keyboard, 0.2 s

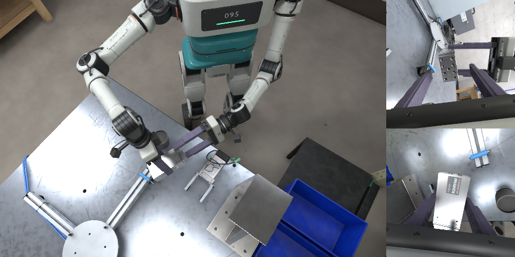R -137 895 225, 31 92 -22, -42 34 84, 66. L -81 893 269, -85 17 -49, -25 -96 10, 90. Camera 1085, -4 93 37, 100 4 0

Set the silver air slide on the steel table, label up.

R> d1 r1 x10
